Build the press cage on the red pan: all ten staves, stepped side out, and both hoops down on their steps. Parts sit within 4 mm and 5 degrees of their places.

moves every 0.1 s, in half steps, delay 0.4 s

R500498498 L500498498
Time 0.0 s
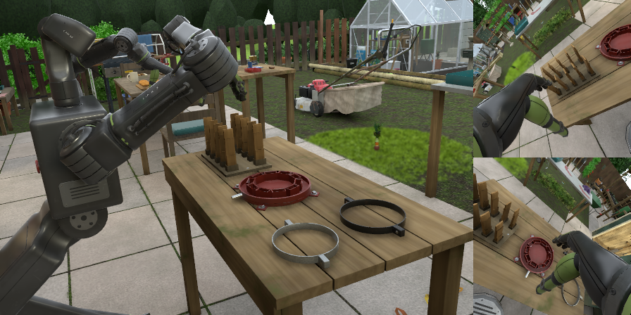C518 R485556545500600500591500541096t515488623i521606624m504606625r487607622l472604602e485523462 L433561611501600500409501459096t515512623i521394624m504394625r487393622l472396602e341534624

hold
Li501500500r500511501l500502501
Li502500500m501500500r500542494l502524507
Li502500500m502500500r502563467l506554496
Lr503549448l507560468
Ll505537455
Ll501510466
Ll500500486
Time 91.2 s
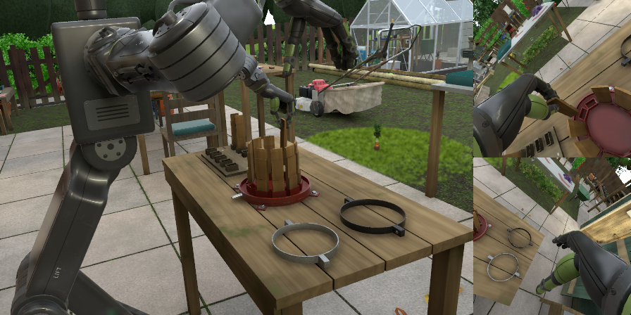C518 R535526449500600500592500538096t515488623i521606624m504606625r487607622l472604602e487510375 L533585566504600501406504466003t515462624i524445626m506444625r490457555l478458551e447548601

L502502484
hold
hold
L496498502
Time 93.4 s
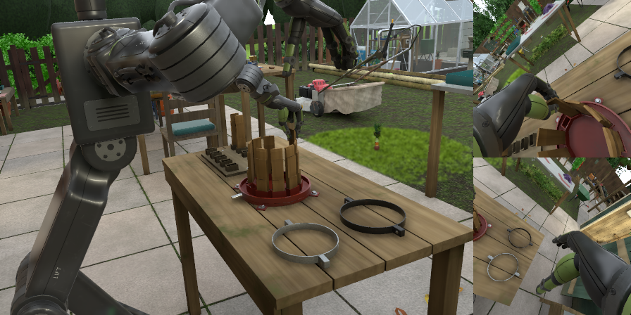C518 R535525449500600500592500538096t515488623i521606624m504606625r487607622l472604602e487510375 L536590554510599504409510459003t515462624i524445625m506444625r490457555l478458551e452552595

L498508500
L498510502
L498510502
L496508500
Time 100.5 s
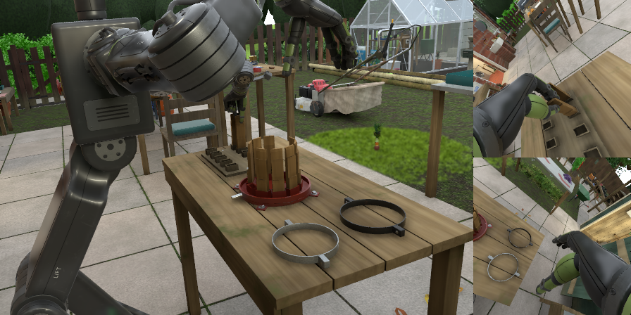C518 R535525449500600500592500538096t515488623i521606624m504606625r487607622l472604602e487510375 L495596643499600504538504407005t515465625i524445626m507444626r490460566l479461559e429549611

L498468498i499507497r500500497l501499498
L496450496500502500500e500476510
L496444490500504500500r500500497l500500498
L493458464500514500500
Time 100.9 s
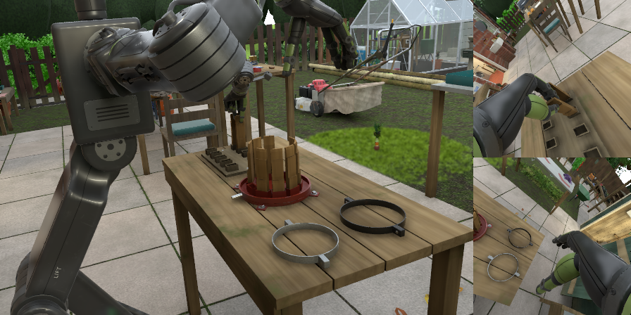C518 R535525449500600500592500538096t515488623i521606624m504606625r487607622l472604602e487510375 L495596643499600504538504407003t515463624i524445626m506444625r490460562l479461556e429549611

L491480438500526500500i498506498r500499497l500500498
L489492424500532500500
L489496418500534502500
L491498414500536502500r499499499l500499499
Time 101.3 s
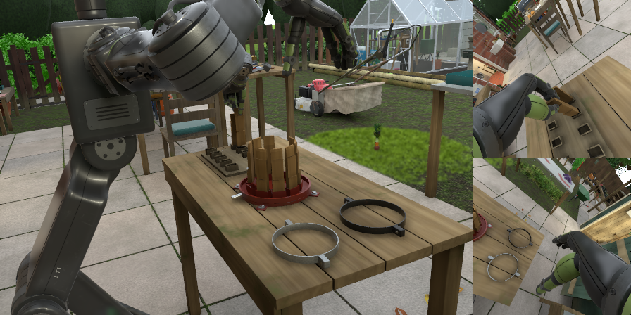C518 R535525449500600500592500538096t515488623i521606624m504606625r487607622l472604602e487510375 L495585641499600504535504406003t514463624i524445625m506444625r491460559l479460553e427545613

L491498416498536500500e484502504
L489498416498536500500
L489498416500536500500r500498499l500499499
L491498416500536500500
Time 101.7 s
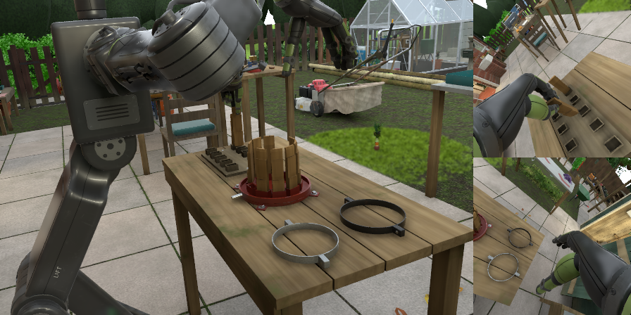C518 R535525449500600500592500538096t515488623i521606624m504606625r487607622l472604602e487510375 L493584624500600505511505401003t515463624i523445626m506444625r491459557l479460552e422547614

L491500416498536500500
L491500416498536500500
L489498416500536500500
L489498418500534500500e518508492
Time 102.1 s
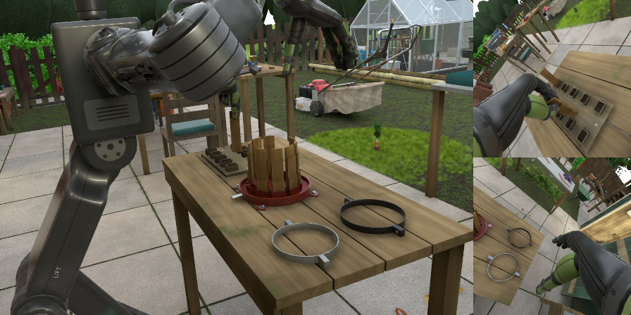C518 R535525449500600500592500538096t515488623i521606624m504606625r487607622l472604602e487510375 L492584605501600505483505402003t515463624i523445626m506444625r490457556l478458551e420548614

L491500416500536500500e522508490
L491498416500536500500e526512486
L491498418498536500500e530512480
L495498418498536500500
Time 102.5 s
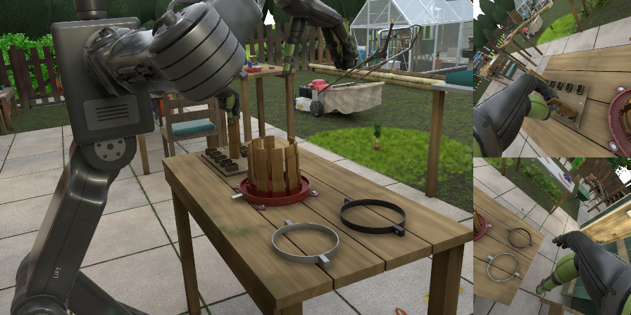C518 R535525449500600500592500538096t515488623i521606624m504606625r487607622l472604602e488510375 L490584586502600504456505410003t515463624i523445626m506444625r490457556l478458550e423551612

L501500418500536500500
L505500416500536500500
L509500416500536500500
L513502418500534500500e547508467
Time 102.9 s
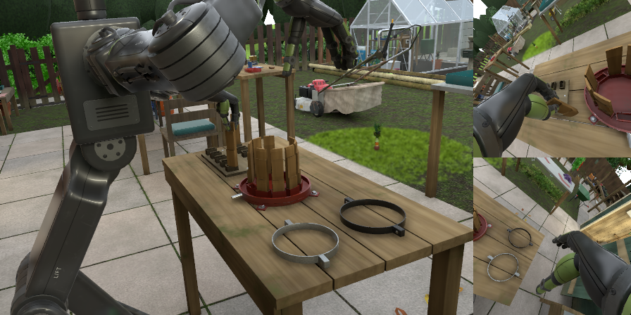C518 R535525449500600500592500538096t515488623i521606624m504606625r487607622l472604602e488510375 L489584567503600503433505426003t515463624i523445626m506444625r490457556l478458550e429554608

L517504426500532500500e546502469
L527506450498526500500
L538510475498518500500
L540508499
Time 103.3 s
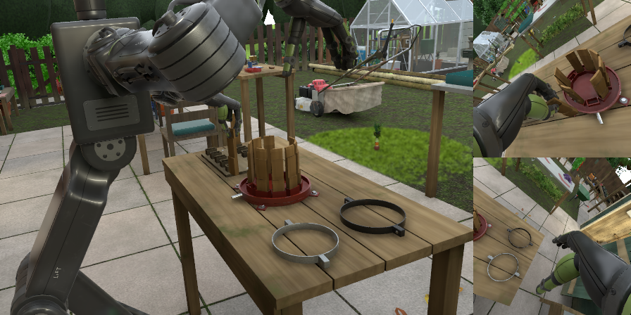C518 R535525449500600500592500538096t515488623i521606624m504606625r487607622l472604602e487510375 L491584548504600503415505447003t515463624i523445626m506444625r490457556l478458550e440557601

L534508511
L522504512
L510502508
L504500504
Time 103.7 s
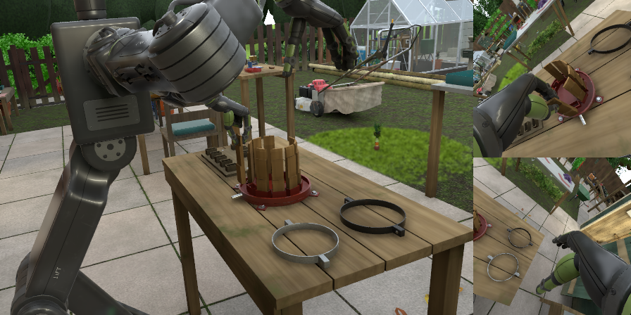C518 R535526448500600500592500538096t515488623i521606624m504606625r487607622l472604602e488510375 L498586539504600502408505462003t515463624i523445626m506444625r490457556l478458550e445557598

hold
hold
hold
hold
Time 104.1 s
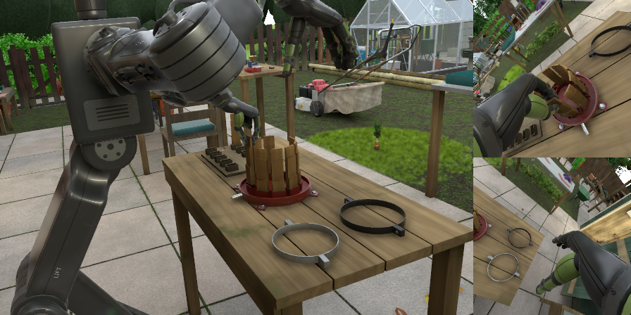C518 R535525449500600500592500538096t515488623i521606624m504606625r487607622l472604602e488510375 L503588540504600502408505462003t515463624i523445626m506444625r490457556l478458550e445557598

hold
L494498502
hold
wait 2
L500500500
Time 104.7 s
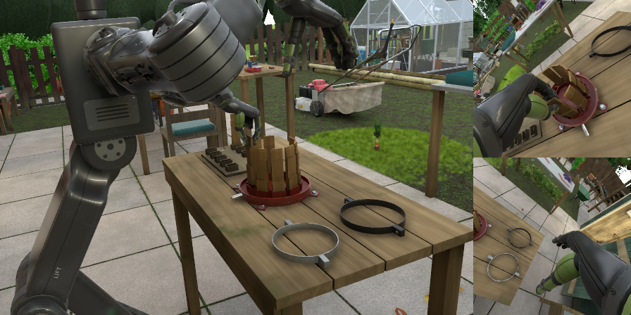C518 R535525449500600500592500538096t515488623i521606624m504606625r487607622l472604602e487510375 L503588541504600502408505462003t515463624i523445626m506444625r490457556l478458550e445557598

L504502500498498502500
L506504500498496504500
L504504500
L502506500
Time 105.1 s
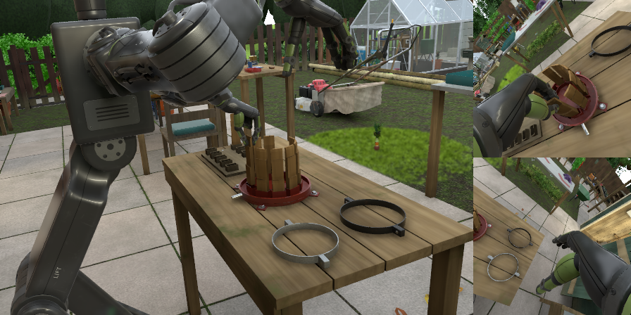C518 R535525449500600500592500538096t515488623i521606624m504606625r487607622l472604602e487510375 L503588541504600502408505462003t515463624i523445626m506444625r490457556l478458550e444557598

L498510500
L496510502
L496508502
L498508502
